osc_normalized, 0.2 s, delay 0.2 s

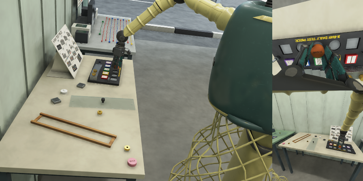R 826 -504 72, 9 -1 -100, 14 99 0, 39. Base. Camera 319 1169 835, 17 -86 -48, -96 -26 13

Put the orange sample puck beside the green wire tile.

[-0.001, 0.000, -0.009, 0.000, 0.000, 0.000, 0.50, 0.000, 0.000, 0.000]
